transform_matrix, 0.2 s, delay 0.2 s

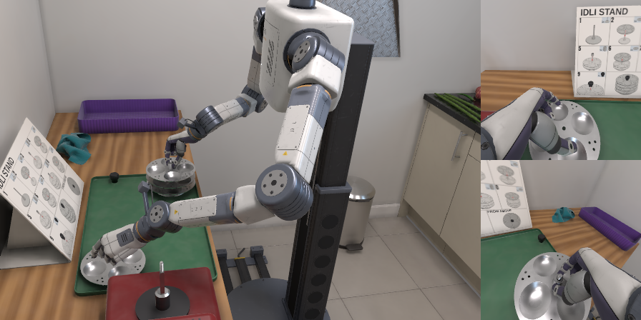R 401 -159 105, 27 22 -94, 60 -80 -1, 6, tips 15 32 124, 16 61 125, 7 45 63, -10 43 56, -22 42 51. L 580 236 68, 21 -53 -82, -93 -36 0, 55, tips 15 0 124, 15 -94 125, 6 -44 75, -10 -41 66, -21 -39 60. Base. Camera 466 1201 862, -20 -86 -48, -98 19 6
right matrix: 0.756 0.597 0.267 0.401 0.557 -0.802 0.215 -0.159 0.343 -0.014 -0.939 0.105; gripper: 0.006; thumb: 0.015 0.032 0.124; index: 0.016 0.061 0.125; middle: 0.007 0.045 0.063; ring: -0.010 0.043 0.056; little: -0.022 0.042 0.051
left matrix: 0.294 -0.933 0.207 0.580 -0.768 -0.360 -0.530 0.236 0.569 -0.004 -0.822 0.068; gripper: 0.055; thumb: 0.015 0.000 0.124; index: 0.015 -0.094 0.125; middle: 0.006 -0.044 0.075; ring: -0.010 -0.041 0.066; little: -0.021 -0.039 0.060
base: 0.000 0.000 0.000

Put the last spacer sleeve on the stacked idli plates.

right matrix: 0.757 0.597 0.267 0.401 0.557 -0.802 0.215 -0.159 0.342 -0.015 -0.939 0.105; gripper: 0.007; thumb: 0.015 0.030 0.124; index: 0.015 0.064 0.125; middle: 0.007 0.044 0.063; little: -0.021 0.042 0.051
left matrix: 0.294 -0.933 0.208 0.580 -0.768 -0.360 -0.530 0.236 0.569 -0.004 -0.822 0.068; thumb: 0.015 0.001 0.124; index: 0.015 -0.095 0.125; middle: 0.006 -0.044 0.074; ring: -0.010 -0.041 0.067
